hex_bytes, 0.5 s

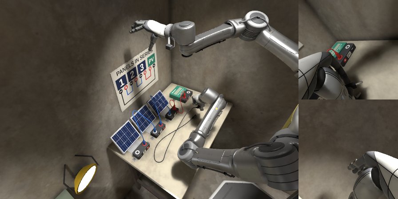R -72 321 808, -60 66 45, -61 -74 28, 104, tips 9 -10 133, 25 112 135, 7 113 135, -11 113 131. L 261 830 816, 4 100 1, 30 0 -95, 0, tips 18 -39 122, 19 -62 123, 7 -48 67, -11 -46 60. Base. Camera 915, -7 66 75, 99 10 0

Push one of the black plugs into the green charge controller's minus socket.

7FB7FF7FE8008008000008008008008008008008008008008008008009575BE76E8574B7B28FED80D77A7C08228777A7800800800800800800800800800
